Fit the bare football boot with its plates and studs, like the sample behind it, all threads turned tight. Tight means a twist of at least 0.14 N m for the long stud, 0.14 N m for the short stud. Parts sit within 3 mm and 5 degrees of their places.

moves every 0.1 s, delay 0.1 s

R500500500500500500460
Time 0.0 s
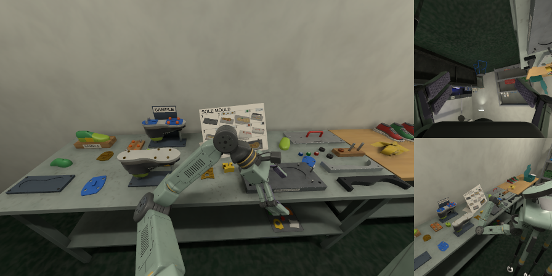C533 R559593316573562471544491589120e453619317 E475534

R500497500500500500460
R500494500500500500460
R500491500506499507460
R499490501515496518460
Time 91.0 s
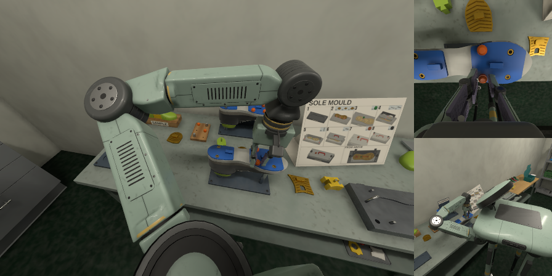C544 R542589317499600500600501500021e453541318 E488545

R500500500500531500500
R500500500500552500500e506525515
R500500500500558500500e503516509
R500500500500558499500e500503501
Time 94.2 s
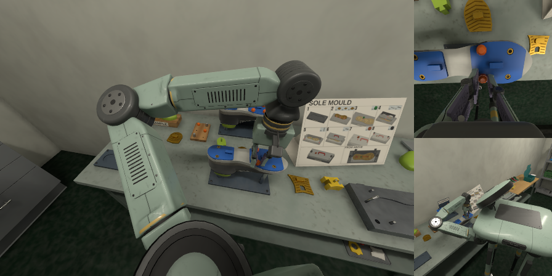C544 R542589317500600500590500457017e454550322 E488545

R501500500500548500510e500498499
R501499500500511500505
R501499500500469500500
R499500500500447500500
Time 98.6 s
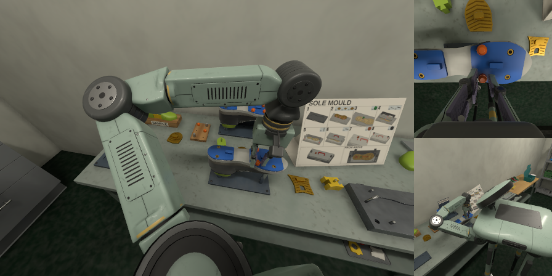C544 R542589317499600500600501500021e452541317 E488545

R500500500500532500500
R500500500500552500500e506527516
R500500500500557499500e504517509
R500499500500558499500e500503501
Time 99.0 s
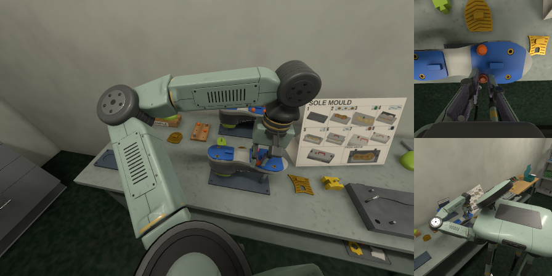C544 R542589317499600500591501458017e454549322 E488545

R501499500500553500500e501505503
R501499500500533500500
R501499500499513500500
hold
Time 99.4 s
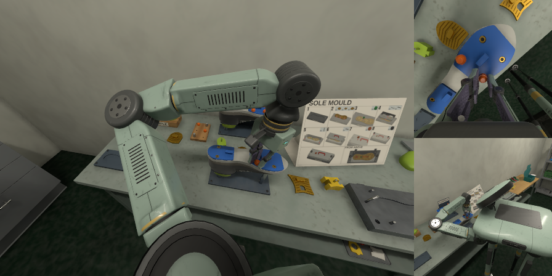C544 R542589317499600500550501413017e455552323 E488545

hold
R501499500500476499510
R501499500500453499505e492473484
R500500500500442500500
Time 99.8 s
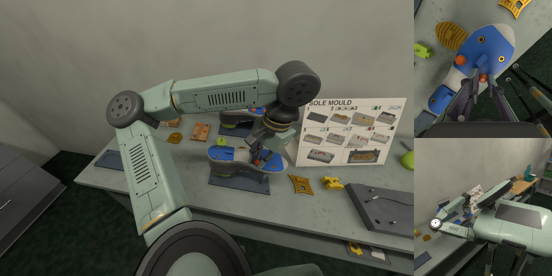C544 R542589317500600500559500419019e455550323 E488545

R500500500500443500500e496480488
R500500500500443500500e499495497
R500500500500450500478e500500500
R500500500500489500500
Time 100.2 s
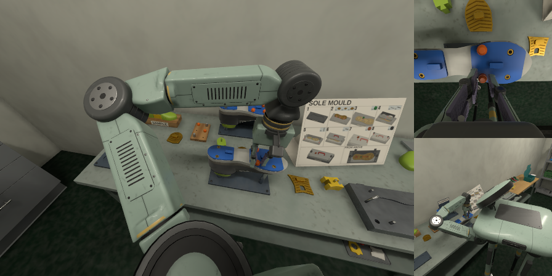C544 R542589317499600500600501500021e453541317 E488545

R500500500500531500500
R500500500500553500500e506527516
R500500500500558500500e503516509
R500500500500559499500e501507503
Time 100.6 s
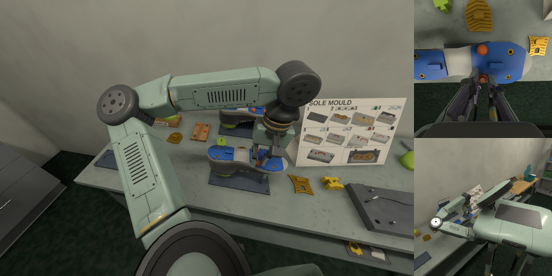C544 R542589317499600500595501469017e454548322 E488545

R500500500500550500510e500503501
R501500500500511500505
R501500500500468500500
R500499500500446499500e492469481
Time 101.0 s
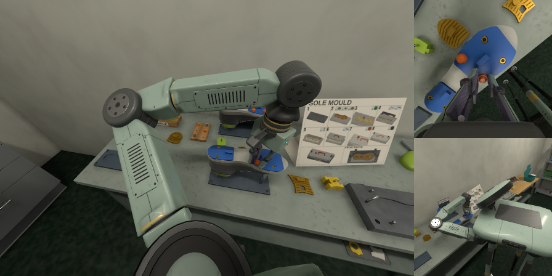C544 R542589317499600500562501421022e454549322 E488545

R499499500500443499500e494480487
R499500500500443500500e498495496
R500501501500450500478e500500500
R500500500500490500500
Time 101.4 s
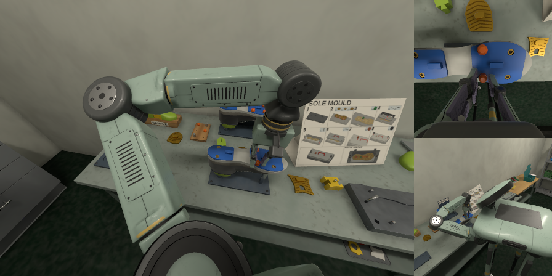C544 R542589317499600500600501499021e453541317 E488545

R500499500500531500500
R500499500500553500500
R500499500499557500500e504518510
R500499500499558500500e501504502
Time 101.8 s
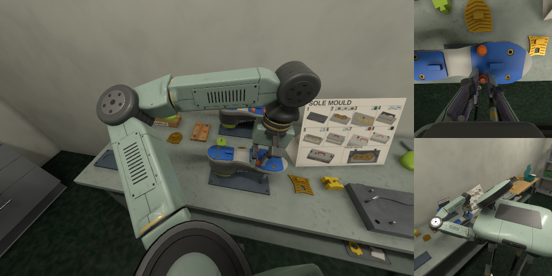C544 R542590317499600500591501458017e454550322 E488545

R500499500500549500510e499500500
R500499500500511500505
R500500500500469500500e494478487
R500500500500448500500
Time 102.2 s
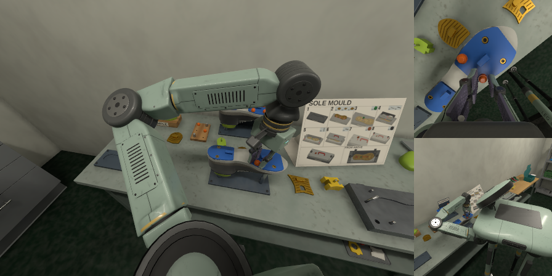C544 R542589317499600500568501427022e454546320 E488545

R500500500500442500500e496481488
R500500500500443500500e498495497
R500500500500451499478e499499499
R500500500500489500500
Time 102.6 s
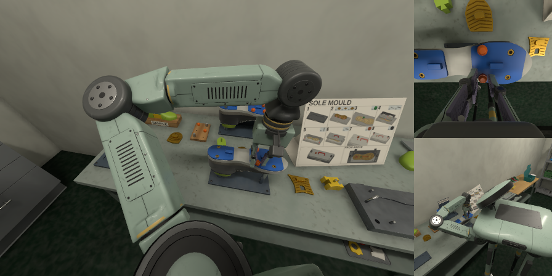C544 R542589317499600500600501500021e452540317 E488545

R500500500500531500500
R500500500500554500500
R500500500500558500500e504520511
R500500500500557500500e502504502
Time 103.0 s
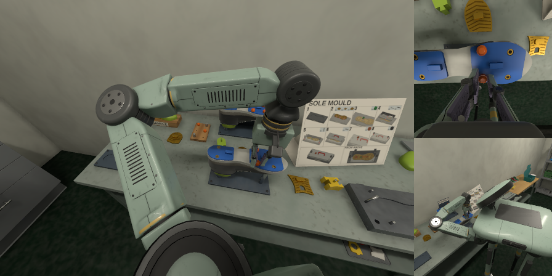C544 R542590317499600500595501468017e454548322 E488545

R500500500500550500510e499499499
R500500500500511500505
R500500500500469500500
R500500500500447500500
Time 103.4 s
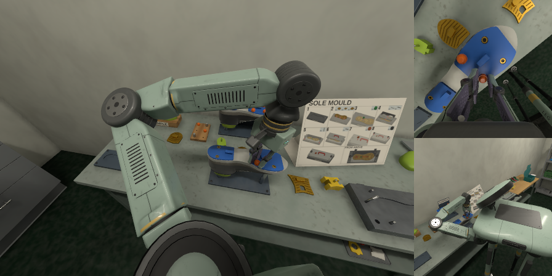C544 R542590317499600500568501427022e453545320 E488545

R500499500500443500500e496482489
R500499500500443500500e499497498
R500500500500448500478e500502501
R500501500500483500500e501510506
